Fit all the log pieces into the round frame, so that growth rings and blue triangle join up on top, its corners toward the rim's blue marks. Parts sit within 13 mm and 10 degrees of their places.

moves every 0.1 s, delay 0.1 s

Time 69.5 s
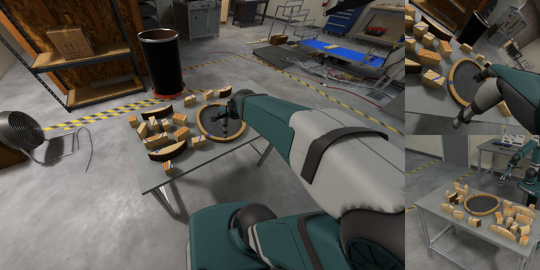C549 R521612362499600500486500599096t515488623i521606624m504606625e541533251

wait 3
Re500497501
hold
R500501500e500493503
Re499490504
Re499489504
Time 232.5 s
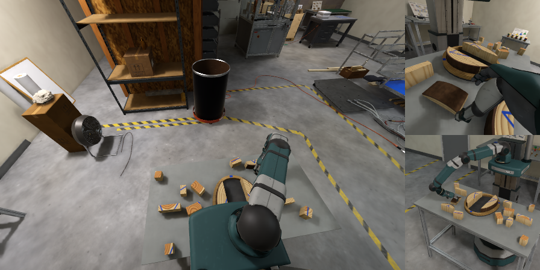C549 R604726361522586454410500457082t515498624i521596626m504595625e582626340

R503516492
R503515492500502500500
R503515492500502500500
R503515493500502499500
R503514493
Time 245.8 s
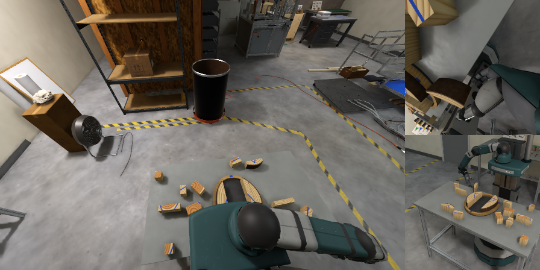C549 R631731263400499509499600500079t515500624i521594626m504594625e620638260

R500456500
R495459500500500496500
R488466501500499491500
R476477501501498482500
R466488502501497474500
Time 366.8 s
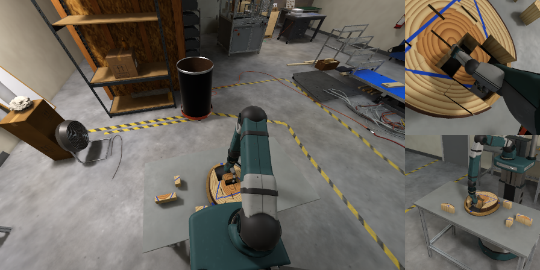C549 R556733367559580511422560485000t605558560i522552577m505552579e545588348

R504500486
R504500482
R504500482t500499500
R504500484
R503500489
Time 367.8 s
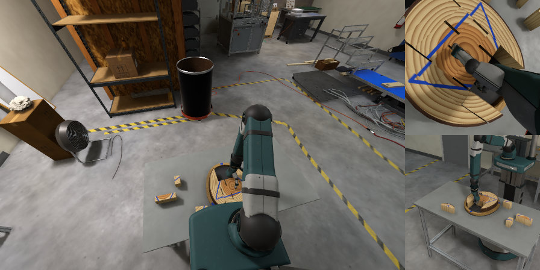C549 R558732357559580511422560485000t605559559i522552577m505552579e548585346

R495473501500498500500
R491464500500497500500t500501500
R487469499500496500500
R485480498500495500500t500501500
R489490499t500499500
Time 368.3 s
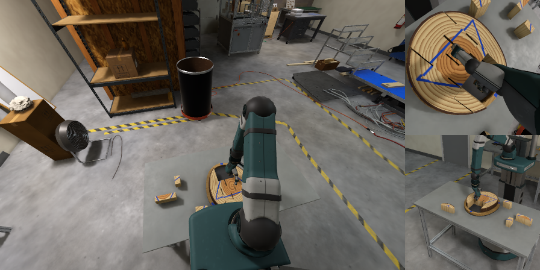C549 R554718358559580514422560482000t605559559i522552577m505552579e544572340

R495495501499499500500
hold
Rt500501500
hold
R500500500
Rt500499500
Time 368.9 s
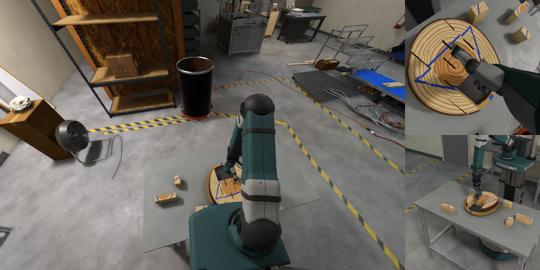C549 R551715358558580515423560479000t605559559i522552577m505552579e542570339

R498500499500505500500
R495500498500511500500
R489501497500520500500t500501500
R483501494500529500500
R476501490500537500500t500501500
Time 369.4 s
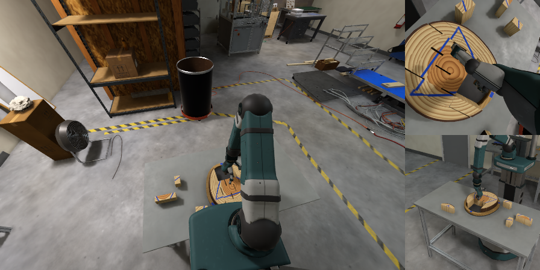C549 R548715356560580502420560497000t605559559i522552577m505552579e540570339

R469501486500543500500t500499500
R463502482500544500500
R458502479500543500500
R453501477500543500500t500501500
R451501475500541500500
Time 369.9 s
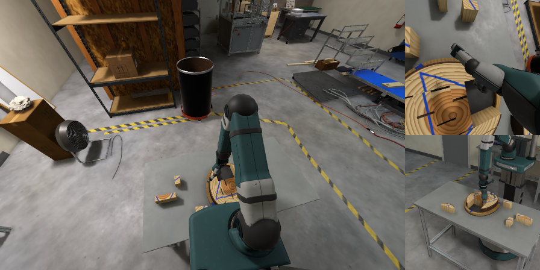C549 R528716345544580458442560555000t605558559i522552577m505552579e529570338

R448502473501539500500t500501500
R448502472500538500500t500499500
R447501471500537500500
R448501470500536500500
R450501468500535500500t500501500
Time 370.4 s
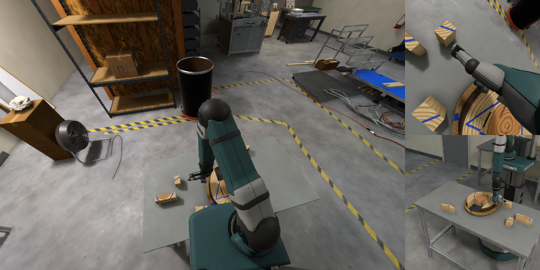C549 R498716329506580440492560579000t605558559i522552577m505552579e508569331

R452502467501535500500
R454502468501535500500t500501500
R456501469500535500500t500499500
R456501472500536500500
R456501476500537500500t500499500
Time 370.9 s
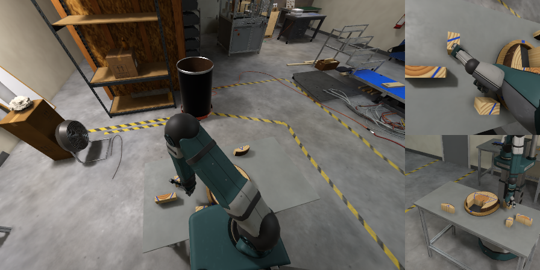C549 R471717312468580449542560568000t605559559i522552577m505552579e485570315

R454501481500538500500t500501500
R454501486500538500500
R458501492500535501500
R464501496500530501500t500499500
R475501499500521500500
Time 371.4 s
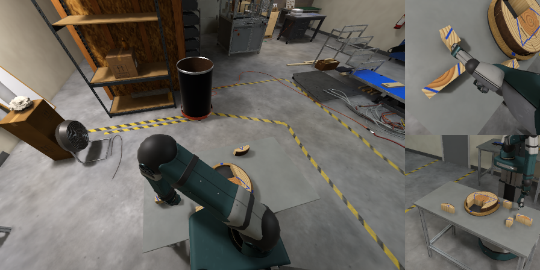C549 R447718305443580480575560526000t605559559i522552577m505552579e472572298

R485500500500513500500
R493500501500507500500t500501500
R497500501
Rt500501500
Rt500499500
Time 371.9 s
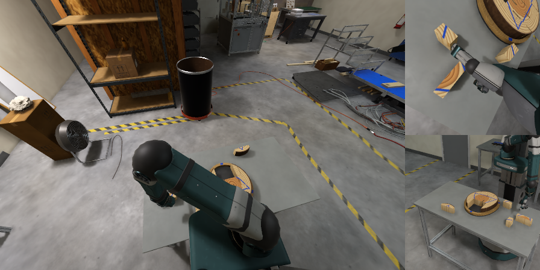C549 R440718305441580490579560512000t605559559i522552577m505552579e470574294

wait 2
R488503504
R477507507500501500500
R474515508
R478522507
R488527504
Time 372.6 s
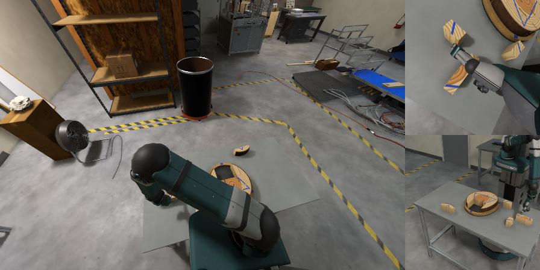C549 R432722307441580491579560512000t605558559i522552577m505552579e467579295

R497528501
R500522500
R501514500
R501507500
R501502500
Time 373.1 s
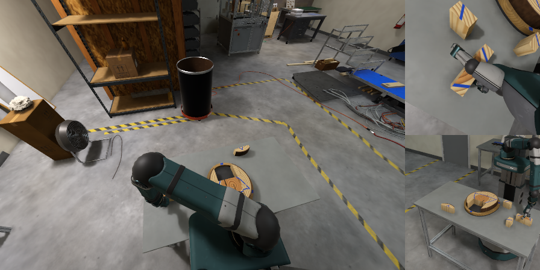C549 R429734308441580491579560512000t605558559i522552577m505552579e463591296

hold
hold
Rt503484508
Rt500486511
Rt489505515
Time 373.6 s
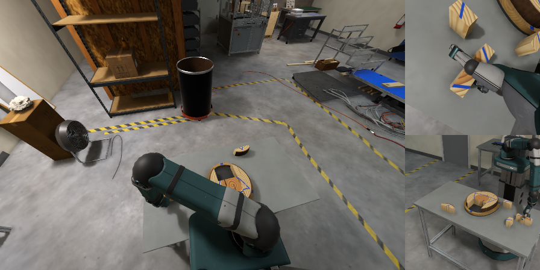C549 R429735308441580491579560512000t607551563i522552577m505552579e462591297

Rt486513515
Rt485513512
Rt483514508
Rt482515505
Rt483515503
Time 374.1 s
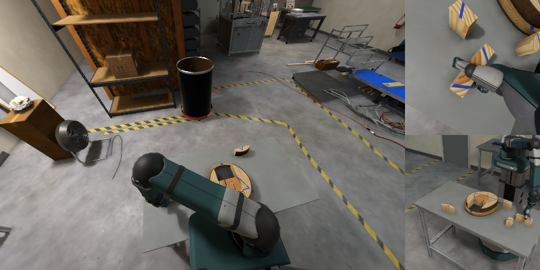C549 R429735308441580491579560512000t587564582i522552577m505552579e462591297

Rt483514501
hold
Rt491506499
Rt491507495
Rt490506497
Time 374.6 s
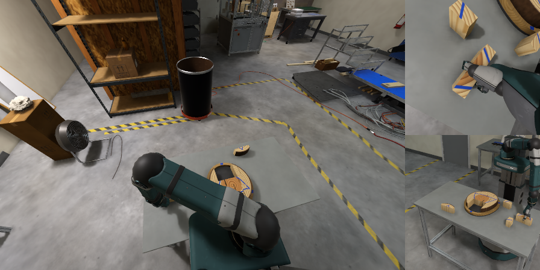C549 R429735308441580491579560512000t568580584i522552577m505552579e462591297

Rt487507496
R500499500t486507496
R500494500t486507496
R500486500t486507496
R500471500
